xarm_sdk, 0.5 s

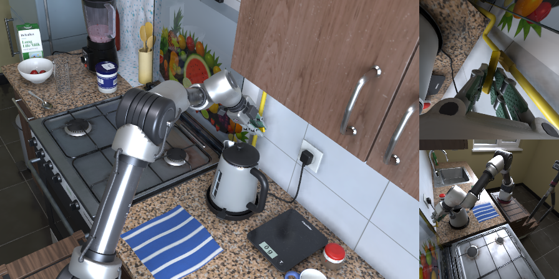R 988 154 227, 62 -17 -77, 77 35 54, 18. Camera 82 -618 1088, 52 58 -62, 79 -60 11
arm.set_servo_cartesian([987.7, 153.9, 227.2, 145.0, 20.0, 100.9])
arm.set_gripper_position(133)

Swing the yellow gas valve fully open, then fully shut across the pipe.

arm.set_servo_cartesian([993.6, 144.7, 199.0, 144.5, 15.7, 81.4])
arm.set_gripper_position(108)
